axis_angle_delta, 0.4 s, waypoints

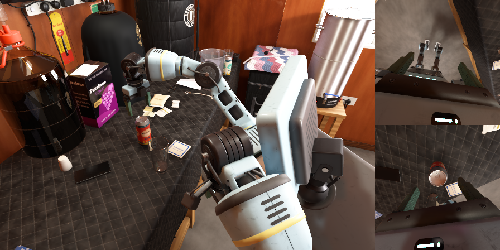R 417 -684 210, -1 1 -100, -90 -44 0, 96. L 382 -36 300, -7 0 -100, 0 -100 0, 110. Camera 578 208 789, -32 -72 -61, -91 41 0

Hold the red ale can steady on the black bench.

right position: 0.1 -0.3 -1.2; rotation: 0.00 0.00 -1.00 15.1
left position: 0.0 -0.1 0.0
